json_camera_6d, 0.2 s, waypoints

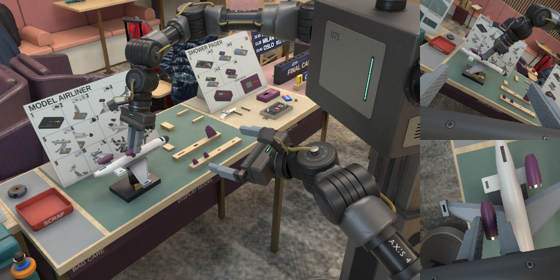R -232 24 1154, -18 94 29, -74 -32 59, 19. L 44 19 816, -73 -15 67, 58 -66 48, 110. Base. Camera 787, -3 -85 -52
{"right": {"position": [-0.232, 0.024, 1.154], "rotation": [-0.651, 0.107, -0.752, -0.739, -0.319, 0.594], "gripper": 0.019}, "left": {"position": [0.044, 0.019, 0.816], "rotation": [-0.369, -0.734, -0.571, 0.577, -0.662, 0.478], "gripper": 0.110}, "base": [0.000, 0.000, 0.000]}

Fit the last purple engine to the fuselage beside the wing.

{"right": {"position": [-0.256, 0.044, 1.141], "rotation": [-0.648, 0.102, -0.755, -0.739, -0.325, 0.591], "gripper": 0.000}, "left": {"position": [0.044, 0.019, 0.816], "rotation": [-0.368, -0.733, -0.571, 0.577, -0.662, 0.478], "gripper": 0.110}, "base": [0.000, 0.000, 0.000]}
